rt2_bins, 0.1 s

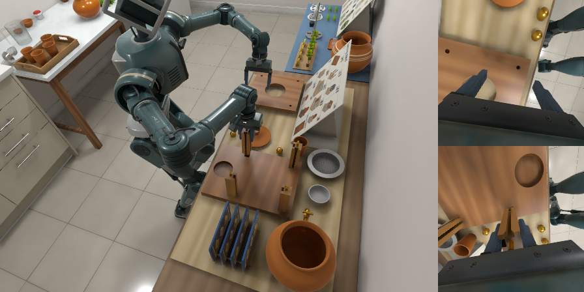R 420 -232 151, 0 0 -100, -97 24 0, 32. L 450 136 105, -6 -26 -96, -97 23 -1, 96. Base. Camera 468 -919 955, -14 62 -78, 99 11 -9

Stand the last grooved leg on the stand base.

0 128 128 128 128 128 128 254 129 142 124 142 125 128 32 128 128 128
